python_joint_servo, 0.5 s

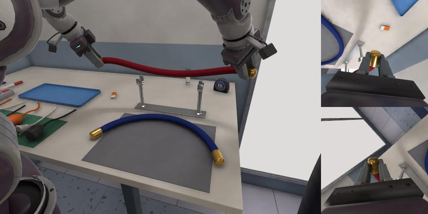R joints 25 27 22 67 -1 26 -82, 613 -453 217, 55 -27 -79, -66 45 -61, 26. L joints -13 18 7 103 2 19 -43, 551 71 216, 52 -13 -85, 72 60 34, 26. Torso joints 647. Camera 36 -452 405, 77 40 -50, 44 -90 -4
right.servo_j([0.443, 0.475, 0.390, 1.169, -0.022, 0.447, -1.427])
right.gripper.move(0.026)
left.servo_j([-0.231, 0.317, 0.127, 1.794, 0.030, 0.339, -0.748])
left.gripper.move(0.026)
torso.move(0.647)

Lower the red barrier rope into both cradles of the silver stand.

right.servo_j([0.418, 0.561, 0.369, 1.085, -0.007, 0.405, -1.446])
right.gripper.move(0.000)
left.servo_j([-0.207, 0.385, 0.127, 1.718, 0.007, 0.291, -0.727])
left.gripper.move(0.000)
